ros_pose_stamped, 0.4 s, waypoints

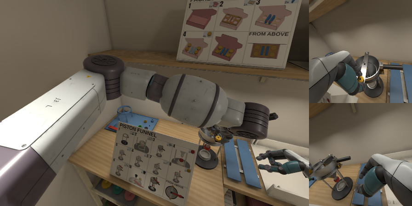R 518 -446 175, 27 71 -65, 93 -36 0, 10, tips 21 37 153, 23 80 154, 8 54 93. L 567 -247 266, 11 -22 -97, -91 -42 -1, 12, tips 22 -33 153, 24 -77 155, 9 -54 92. Base. Camera 138 8 696, 85 9 -52, 10 -99 0
right_pose: {position: {x: 0.5176, y: -0.4464, z: 0.1747}, orientation: {x: -0.749, y: -0.512, z: -0.346, w: 0.239}}
right_gripper: {position: 0.0099}
right_thumb: {thumb_x: 0.0210, thumb_y: 0.0367, thumb_z: 0.1532}
right_index: {index_x: 0.0232, index_y: 0.0797, index_z: 0.1545}
right_middle: {middle_x: 0.0081, middle_y: 0.0544, middle_z: 0.0928}
left_pose: {position: {x: 0.5673, y: -0.2470, z: 0.2663}, orientation: {x: 0.835, y: -0.536, z: 0.106, w: 0.062}}
left_gripper: {position: 0.0121}
left_thumb: {thumb_x: 0.0216, thumb_y: -0.0331, thumb_z: 0.1532}
left_index: {index_x: 0.0235, index_y: -0.0767, index_z: 0.1549}
left_middle: {middle_x: 0.0087, middle_y: -0.0544, middle_z: 0.0924}
base: {forward: 0.0000, left: 0.0000, turn_left: 0.000}

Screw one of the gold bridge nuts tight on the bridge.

right_pose: {position: {x: 0.5174, y: -0.4458, z: 0.1747}, orientation: {x: -0.749, y: -0.512, z: -0.345, w: 0.239}}
right_gripper: {position: 0.0101}
right_thumb: {thumb_x: 0.0210, thumb_y: 0.0364, thumb_z: 0.1532}
right_index: {index_x: 0.0230, index_y: 0.0795, index_z: 0.1544}
right_middle: {middle_x: 0.0080, middle_y: 0.0545, middle_z: 0.0930}
left_pose: {position: {x: 0.5685, y: -0.2464, z: 0.2667}, orientation: {x: 0.668, y: -0.733, z: 0.089, w: 0.092}}
left_gripper: {position: 0.0000}
left_thumb: {thumb_x: 0.0219, thumb_y: -0.0442, thumb_z: 0.1512}
left_index: {index_x: 0.0246, index_y: -0.0688, index_z: 0.1528}
left_middle: {middle_x: 0.0087, middle_y: -0.0539, middle_z: 0.0875}
base: {forward: 0.0000, left: -0.0001, turn_left: 0.000}
